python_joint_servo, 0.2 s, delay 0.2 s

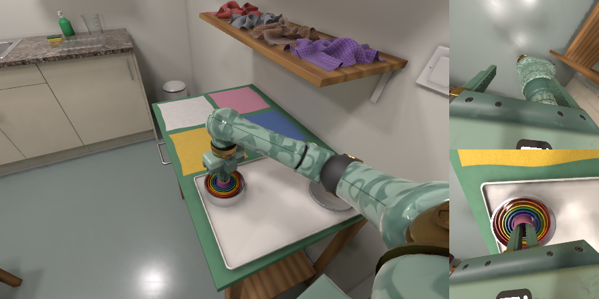R joints 48 38 -42 95 101 -129 83, 491 -272 872, -1 0 -100, -1 -100 0, 10. L joints 65 59 -77 138 105 -112 113, 321 218 914, 1 -1 -100, 0 -100 1, 110. Torso joints 334. Base. Head -33 42. Camera 138 -45 1377, 62 -40 -67, -54 -84 0
right.servo_j([0.831, 0.671, -0.728, 1.655, 1.756, -2.259, 1.453])
right.gripper.move(0.010)
left.servo_j([1.141, 1.026, -1.341, 2.403, 1.830, -1.950, 1.972])
left.gripper.move(0.110)
torso.move(0.334)
base.move(0.000, 0.000, 0.000)
head.move(-0.575, 0.734)

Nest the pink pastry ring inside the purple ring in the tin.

right.servo_j([0.802, 0.659, -0.720, 1.638, 1.702, -2.220, 1.411])
right.gripper.move(0.017)
